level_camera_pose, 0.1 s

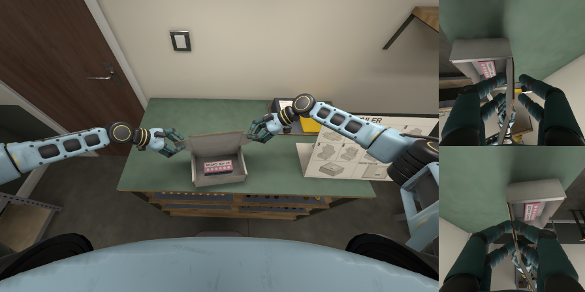R 136 547 391, -67 74 -1, 1 0 -100, 0, tips 18 -5 130, 19 7 131, -19 13 130, -19 0 126. L -163 551 349, 64 72 27, -22 -17 96, 21, tips 18 19 131, 19 -18 131, -19 -18 131, -19 19 131. Base. Head 0 58. Camera 1574, 0 85 53, 100 0 0
R534637348433574499501500400000t500500500i500500500m500500500r500500500 L459638337564572527478483596021t500500500i500500500m500500500r500500500 B500500500 E500500

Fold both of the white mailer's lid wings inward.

R534637348433574500501501400000t500520489i500471482m500476487r500518489 L459638337563572527478483596013t500496500i500505500m500505500r500495500
